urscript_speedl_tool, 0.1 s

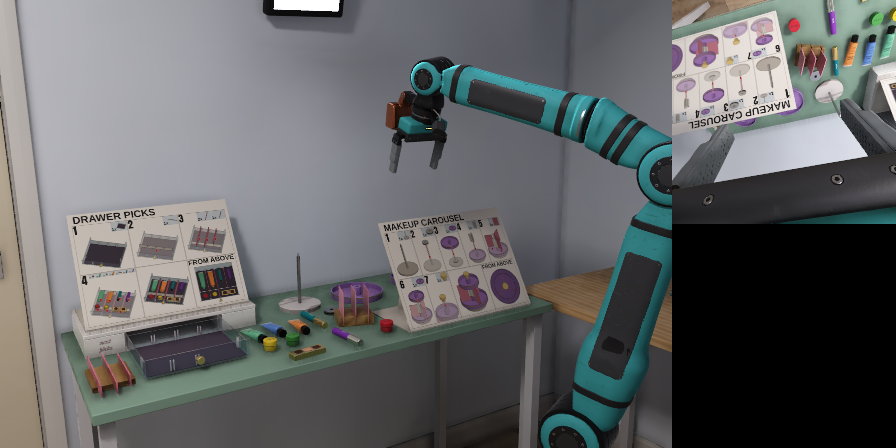R 187 184 1583, -16 94 30, -88 0 -48, 110. Base. Camera 618, 0 20 98, 100 2 0

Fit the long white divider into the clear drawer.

speedl(in_tool([-0.008, -0.021, 0.016, 0.00, 0.00, 0.00]), a=5)
rq_move(93)
set_base([0.000, 0.000, 0.00])
